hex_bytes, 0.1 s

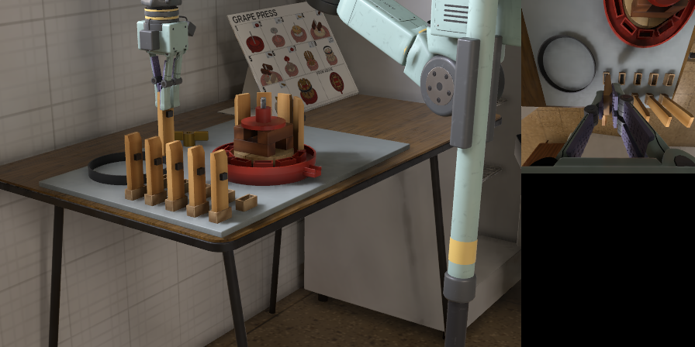R -186 365 1627, -1 100 0, 81 0 -59, 11. Camera 554, 0 30 95, 100 1 0

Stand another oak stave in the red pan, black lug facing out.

8D98B278A7FD8087B6FFF
